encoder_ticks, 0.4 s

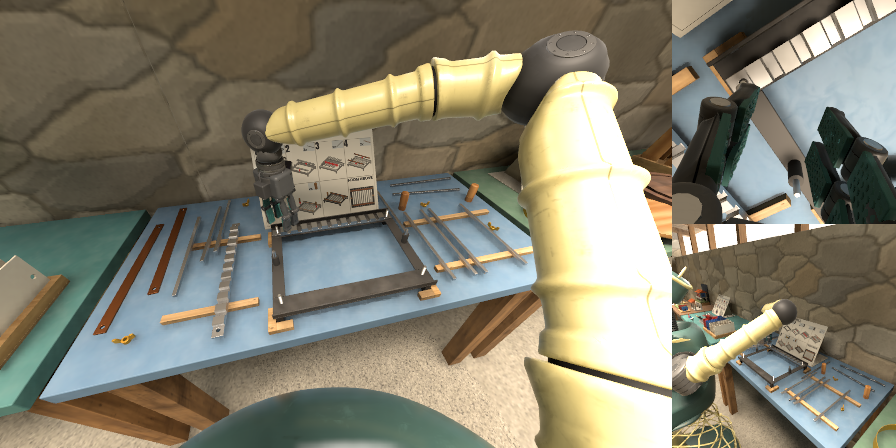R joints 121 15 73 104 -63 -76 -63, 617 138 133, 0 -1 -100, -57 -82 0, 49. Torso joints 465. Base. Head -1 41. Camera 135 -2 522, 76 -1 -65, -2 -100 0
3424,2215,2877,3234,1335,1181,1326,49,465,0,0,2048,2036,2509

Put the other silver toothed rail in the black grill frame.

3391,2123,2941,3200,1325,1163,1107,49,463,0,0,2048,2037,2509
